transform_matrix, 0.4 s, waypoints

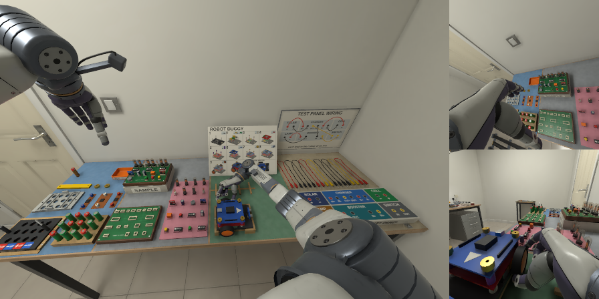R 477 -323 40, -42 58 -69, 52 78 34, 36, tips 12 11 124, 16 78 125, 6 45 63, -10 43 56, -22 42 51. L 613 -7 469, 0 0 -100, -100 0 0, 96, tips 15 12 123, 21 -106 124, 4 -106 125, -13 -107 122, -28 -104 102. Base. Camera 120 -53 666, 65 -50 -57, -61 -80 0
right matrix: -0.741 0.523 -0.422 0.477 0.219 0.782 0.584 -0.323 0.635 0.340 -0.694 0.040; gripper: 0.036; thumb: 0.012 0.011 0.124; index: 0.016 0.078 0.125; middle: 0.006 0.045 0.063; ring: -0.010 0.043 0.056; little: -0.022 0.042 0.051
left matrix: 0.001 -1.000 0.000 0.613 -1.000 -0.001 -0.001 -0.007 0.001 0.000 -1.000 0.469; gripper: 0.096; thumb: 0.015 0.012 0.123; index: 0.021 -0.106 0.124; middle: 0.004 -0.106 0.125; ring: -0.013 -0.107 0.122; little: -0.028 -0.104 0.102
base: 0.000 0.000 0.000

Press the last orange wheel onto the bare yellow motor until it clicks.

right matrix: -0.746 0.518 -0.418 0.474 0.223 0.786 0.577 -0.322 0.627 0.337 -0.702 0.040; gripper: 0.042; thumb: 0.013 0.006 0.124; index: 0.016 0.083 0.126; middle: 0.006 0.044 0.063; little: -0.022 0.042 0.050
